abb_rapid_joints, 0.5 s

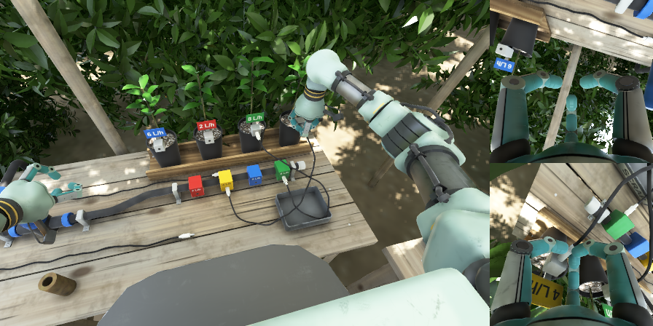R joints 65 38 -56 68 104 -118 -36, 597 -342 155, 5 0 -100, -15 99 -1, 5, tips 0 -14 132, 5 6 131, -5 8 131. L joints 3 48 1 125 60 -75 -1, 508 357 207, 80 -14 -58, -33 71 -62, 30, tips 0 23 133, 20 -12 132, -20 -11 133. Torso joints 472. Base. Camera 91 -20 683, 61 -14 -78, -23 -97 0
T_ROB_R: MoveAbsJ [64.9,37.9,-56.3,68.2,103.7,-118.1,-36.4], vmax, fine, tool0;
T_ROB_R: g_MoveTo 5.2;
T_ROB_R: Set_thumb [0.0,-14.2,132.3];
T_ROB_R: Set_index [5.5,6.0,131.5];
T_ROB_R: Set_middle [-4.8,8.2,131.0];
T_ROB_L: MoveAbsJ [2.8,48.0,1.3,125.5,60.3,-75.4,-0.8], vmax, fine, tool0;
T_ROB_L: g_MoveTo 30.4;
T_ROB_L: Set_thumb [0.0,23.0,132.6];
T_ROB_L: Set_index [20.3,-11.8,132.5];
T_ROB_L: Set_middle [-20.2,-11.2,132.9];
Set_torso [472.2];
Set_base [0.0,0.0,0.0];

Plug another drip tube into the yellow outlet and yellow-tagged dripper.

T_ROB_R: MoveAbsJ [66.0,41.9,-57.4,76.0,108.9,-121.3,-30.4], vmax, fine, tool0;
T_ROB_R: g_MoveTo 33.3;
T_ROB_R: Set_thumb [0.0,-25.4,133.6];
T_ROB_R: Set_index [21.7,12.3,132.7];
T_ROB_R: Set_middle [-20.4,12.0,132.9];
T_ROB_L: MoveAbsJ [0.6,55.6,4.8,126.4,68.8,-85.7,12.3], vmax, fine, tool0;
T_ROB_L: Set_thumb [0.0,22.9,132.6];
T_ROB_L: Set_index [20.3,-11.6,132.6];
T_ROB_L: Set_middle [-20.7,-11.8,132.9];
Set_torso [473.4];
Set_base [0.9,0.3,0.1];
